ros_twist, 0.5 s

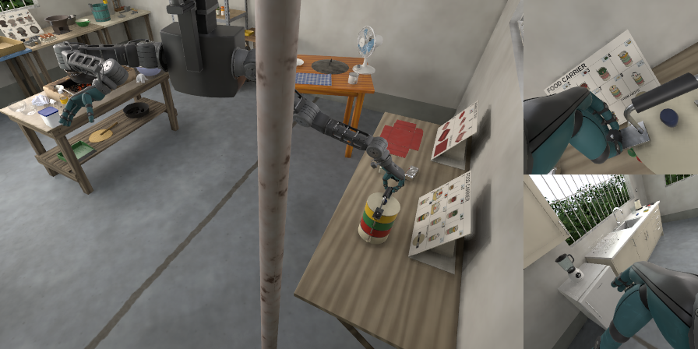R 503 -286 648, 81 17 -56, 13 -98 -12, 96, tips 15 -12 123, 21 106 124, 4 106 125, -13 107 122. L 115 907 233, 0 2 -100, -12 -99 -2, 17, tips 17 -30 124, 24 -61 125, 5 -61 125, -10 -43 56. Base. Camera 1248 593 1219, -72 -19 -66, -25 97 -1

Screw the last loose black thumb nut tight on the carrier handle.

right_twist: {linear: {x: 0.000, y: 0.000, z: 0.000}, angular: {x: 0.00, y: 0.00, z: 0.00}}
right_gripper: {position: 0.096}
right_thumb: {thumb_x: 0.000, thumb_y: 0.000, thumb_z: 0.000}
right_index: {index_x: 0.000, index_y: 0.000, index_z: 0.000}
right_middle: {middle_x: 0.000, middle_y: 0.000, middle_z: 0.000}
right_ring: {ring_x: 0.000, ring_y: 0.000, ring_z: 0.000}
left_twist: {linear: {x: 0.000, y: 0.000, z: 0.000}, angular: {x: 0.02, y: 0.01, z: -0.19}}
left_gripper: {position: 0.002}
left_thumb: {thumb_x: -0.002, thumb_y: 0.001, thumb_z: 0.000}
left_index: {index_x: -0.001, index_y: 0.002, index_z: -0.001}
left_middle: {middle_x: 0.000, middle_y: 0.000, middle_z: 0.000}
left_ring: {ring_x: 0.000, ring_y: 0.000, ring_z: 0.000}
cmd_vel: {linear: {x: 0.000, y: 0.000}, angular: {z: 0.000}}
